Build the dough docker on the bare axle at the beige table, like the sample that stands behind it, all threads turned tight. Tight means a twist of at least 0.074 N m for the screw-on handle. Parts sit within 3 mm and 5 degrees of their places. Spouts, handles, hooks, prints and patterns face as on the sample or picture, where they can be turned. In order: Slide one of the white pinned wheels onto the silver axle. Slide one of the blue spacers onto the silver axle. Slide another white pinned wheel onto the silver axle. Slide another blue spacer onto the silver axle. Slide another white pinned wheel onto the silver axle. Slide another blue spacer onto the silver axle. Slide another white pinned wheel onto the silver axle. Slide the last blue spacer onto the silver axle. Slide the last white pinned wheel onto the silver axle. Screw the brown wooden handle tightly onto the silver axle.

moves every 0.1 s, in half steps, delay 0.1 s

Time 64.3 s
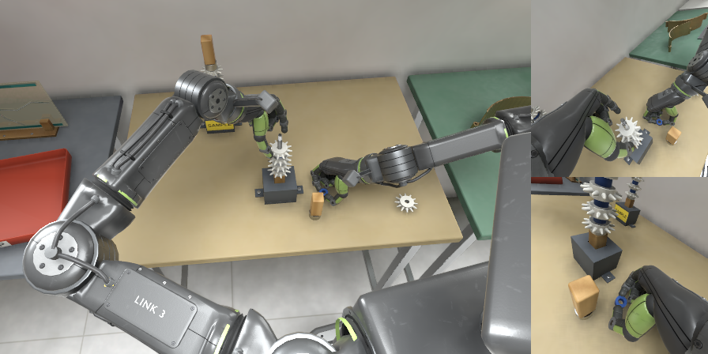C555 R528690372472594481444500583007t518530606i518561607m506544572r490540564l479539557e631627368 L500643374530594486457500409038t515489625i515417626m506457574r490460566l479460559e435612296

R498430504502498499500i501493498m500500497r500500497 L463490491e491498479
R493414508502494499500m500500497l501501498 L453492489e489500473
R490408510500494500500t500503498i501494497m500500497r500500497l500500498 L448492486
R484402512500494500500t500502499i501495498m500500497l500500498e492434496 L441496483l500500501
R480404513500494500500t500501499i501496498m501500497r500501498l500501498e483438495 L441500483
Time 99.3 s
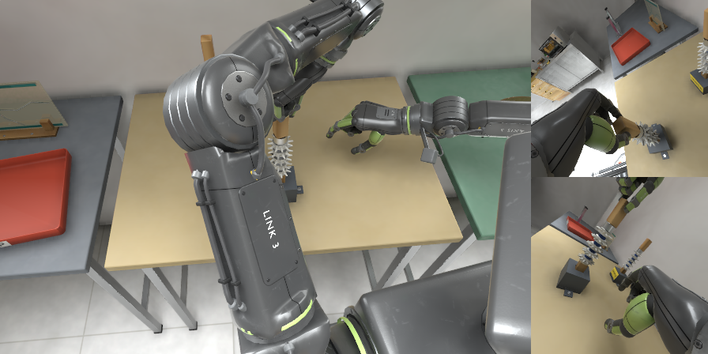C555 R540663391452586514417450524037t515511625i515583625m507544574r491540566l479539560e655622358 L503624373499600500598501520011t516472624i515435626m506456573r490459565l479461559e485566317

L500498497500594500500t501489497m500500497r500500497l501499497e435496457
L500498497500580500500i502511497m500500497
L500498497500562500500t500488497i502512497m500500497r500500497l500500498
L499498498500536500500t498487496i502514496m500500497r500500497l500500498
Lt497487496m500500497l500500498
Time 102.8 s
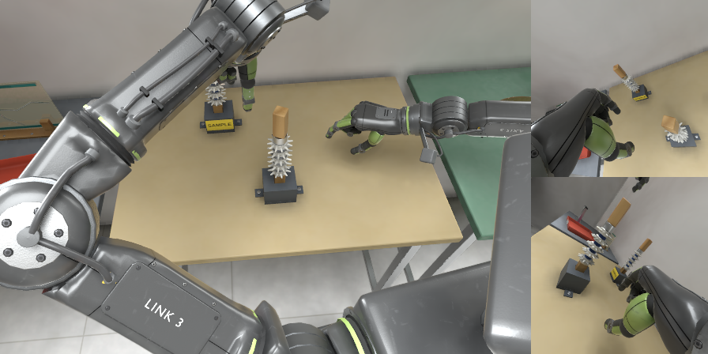C555 R539663391452587514417450524037t515511625i515583625m507544574r491540566l479539560e655622358 L484605369500600500545500411037t515489624i515418625m506457574r490460566l478461559e448572287

L502498499
hold
hold
hold
R494500492500496503500e488462507 Le502500503
R489504493499494506500e476424512
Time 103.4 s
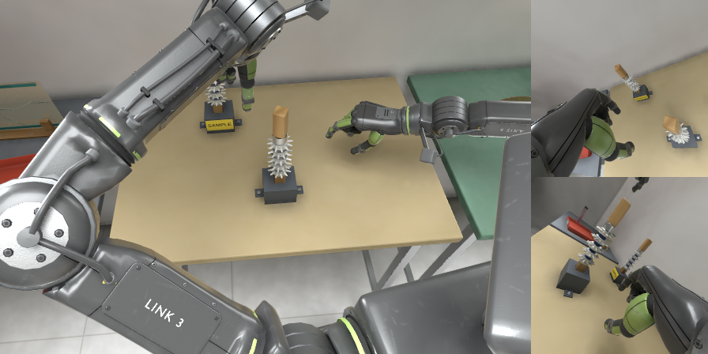C555 R539663391452587514417450524037t515511625i515583625m507544574r491540566l479539560e655622358 L484605369499600500546501411037t515489624i515418625m506457574r490460566l478461559e448572287

R487506493501492507500e456404515 Le503494498
R488508492500490510500e449412513
R488506492502488512500e462452510
R480514488501484514500e468502515
R471518482501478520500e465526520
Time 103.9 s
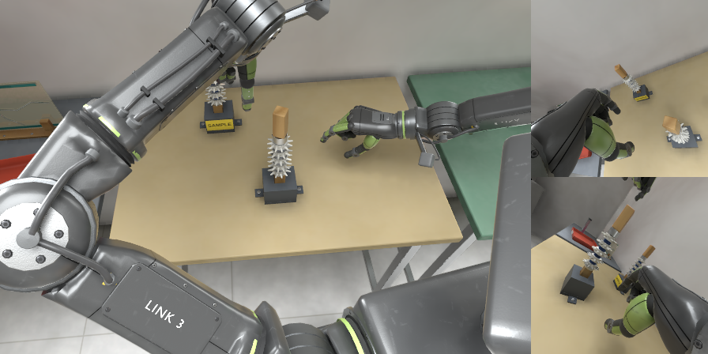C555 R535664389444582510420443517037t515511625i515583625m507544574r491540566l479539560e645603362 L484605369499600500545501411037t515489624i515418625m506457574r490460566l478461559e449572287

R467520481500476523500e463538521
R465520482500474523500e465546520
R465518482502474524500e464552519
R465518482502476524500e464558516
R468518482502478522500e464558513
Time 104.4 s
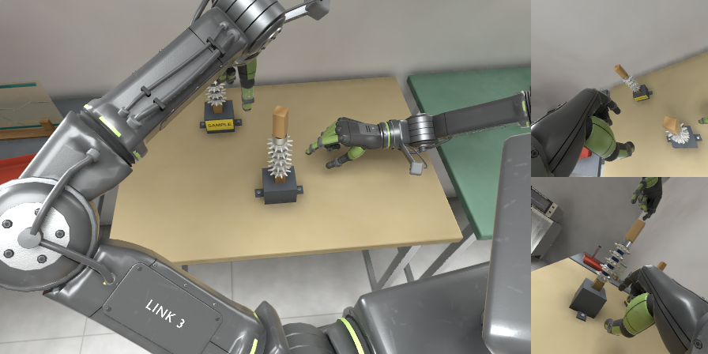C555 R526669384428569496431428499037t515511625i515583625m507544574r491540566l479539560e635613367 L484605369499600500546501411037t515489624i515418625m506457574r490460566l478461559e449572287

R473516486501482517500e463548509
R481510489500486513500
R488504494502492509500
R495502497501496504500
hold
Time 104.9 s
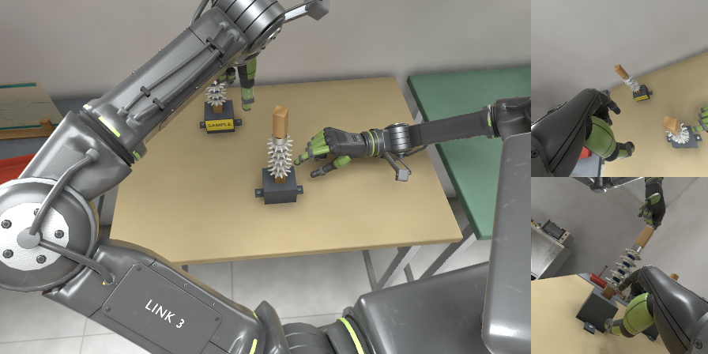C555 R519673380420558485443419488037t515511625i515583625m507544574r491540566l479539560e627624369 L484605369499600500546501411037t515489624i515418625m506457574r490460566l478461559e449572287

hold
hold
R502498499
hold
R503498500
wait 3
R495498497
R491498495
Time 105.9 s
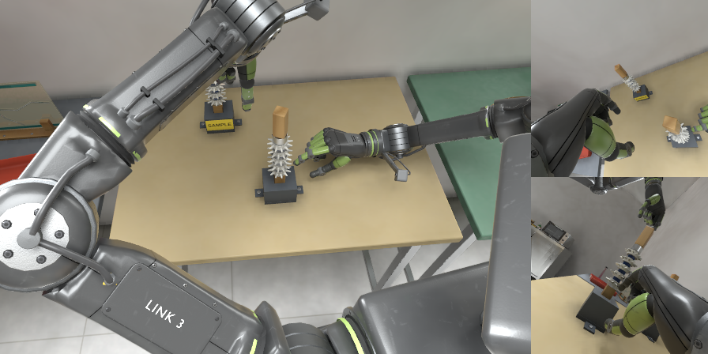C555 R519673381420558484444418488037t515511625i515583625m507544574r491540566l479539560e627624369 L484605369499600500546501411037t515489624i515418625m506457574r490460566l478461559e449572287

R491498495
R493498495
R496498495
R498498497
R498498497
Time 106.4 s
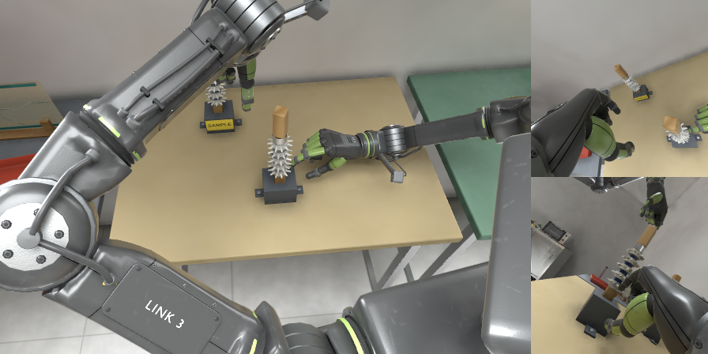C555 R516673380420558484444418488037t515511625i515583625m507544574r491540566l479539560e625625369 L484605369499600500546501411037t515489624i515418625m506457574r490460566l478461559e449572287

hold
hold
hold
R506498501
R511498501i500501500
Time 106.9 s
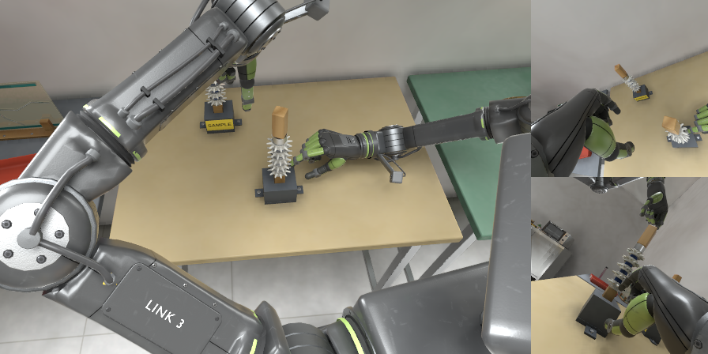C555 R516673379420558484444418488037t515511625i515583625m507544574r491540566l479539560e625625369 L484605369499600500546501411037t515489624i515418625m506457574r490460566l478461559e449572287

R523496507
R537494511
R549490517
R559486519
R555486518
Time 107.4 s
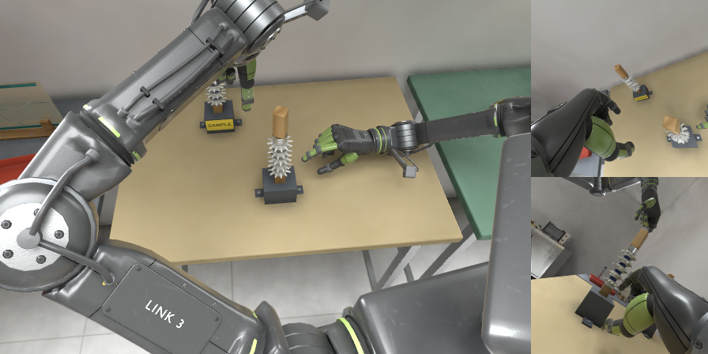C555 R525672383420558485444418488038t515511625i515583625m507544574r491540566l479539560e630623368 L484605369499600500546501411037t515489624i515418625m506457574r490460566l478461559e449572287

R541488513
R522492508
hold
R500498497
hold
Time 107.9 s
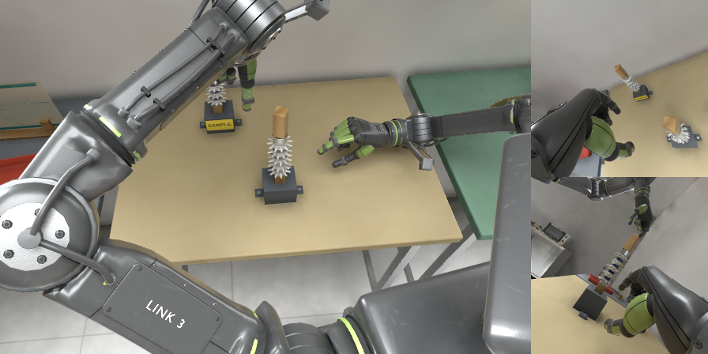C555 R532670386420558485444418488038t515511625i515583625m507544574r491540566l479539560e636621367 L484605369499600500546501411037t515489624i515418625m506457574r490460566l478461559e449572287

hold
hold
hold
hold
hold
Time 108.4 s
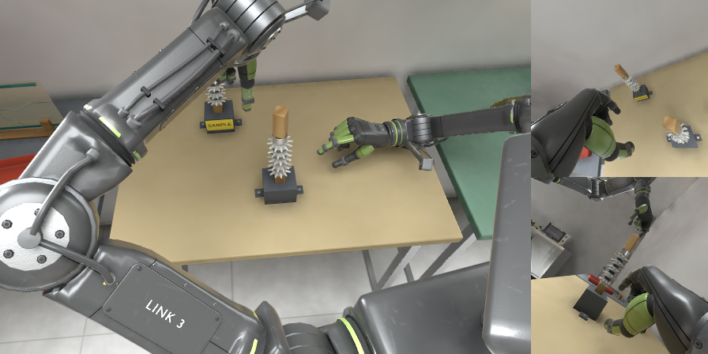C555 R532670386420558485444418488038t515511625i515583625m507544574r491540566l479539560e636621367 L484605369499600500546501411037t515489624i515418625m506457574r490460566l478461559e449572287

hold
hold
hold
hold
hold
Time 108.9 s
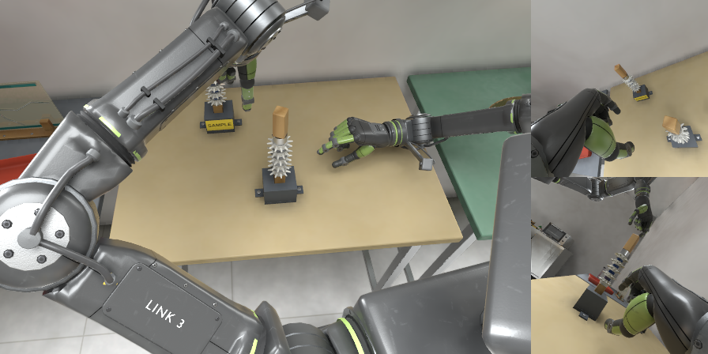C555 R532670386420558485444418488038t515511625i515583625m507544574r491540566l479539560e636621367 L484605369499600500546501411037t515489624i515418625m506457574r490460566l478461559e449572287

done
